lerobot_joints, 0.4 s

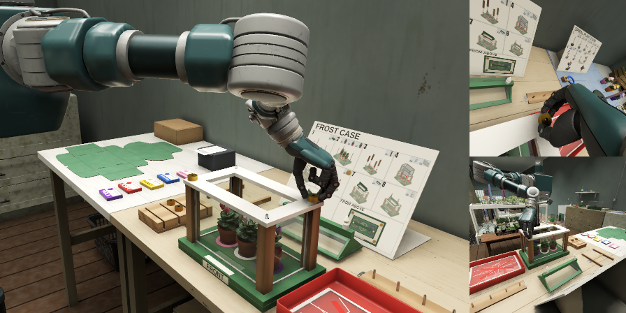R joints 94 63 -115 111 -135 76 -75, 533 -312 213, 0 0 -100, 72 -70 0, 18, tips 15 31 124, 23 64 125, 6 65 125, -10 42 57, -22 42 51. Torso joints 859. Base. Camera -140 -849 565, 61 73 -30, 77 -64 1
{"j1.pos": 94.4, "j2.pos": 62.6, "j3.pos": -115.2, "j4.pos": 111.0, "j5.pos": -134.8, "j6.pos": 75.6, "j7.pos": -74.9, "grip.pos": 19, "thumb_x.pos": 15.4, "thumb_y.pos": 31.3, "thumb_z.pos": 123.8, "index_x.pos": 23.4, "index_y.pos": 63.9, "index_z.pos": 124.8, "middle_x.pos": 5.8, "middle_y.pos": 65.3, "middle_z.pos": 125.4, "ring_x.pos": -10.3, "ring_y.pos": 41.7, "ring_z.pos": 56.6, "little_x.pos": -21.8, "little_y.pos": 41.8, "little_z.pos": 51.2, "t1.pos": 858.8, "forward.pos": 0.0, "left.pos": 0.0, "turn_left.pos": 0.0}

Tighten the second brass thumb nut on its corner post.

{"j1.pos": 88.3, "j2.pos": 48.6, "j3.pos": -106.4, "j4.pos": 93.7, "j5.pos": -114.7, "j6.pos": 102.5, "j7.pos": -35.9, "grip.pos": 3, "thumb_x.pos": 15.7, "thumb_y.pos": 38.1, "thumb_z.pos": 122.0, "index_x.pos": 22.8, "index_y.pos": 61.1, "index_z.pos": 124.0, "middle_x.pos": 5.6, "middle_y.pos": 60.3, "middle_z.pos": 124.1, "ring_x.pos": -10.1, "ring_y.pos": 42.4, "ring_z.pos": 56.0, "little_x.pos": -21.5, "little_y.pos": 41.9, "little_z.pos": 50.9, "t1.pos": 858.8, "forward.pos": 0.0, "left.pos": 0.0, "turn_left.pos": 0.0}
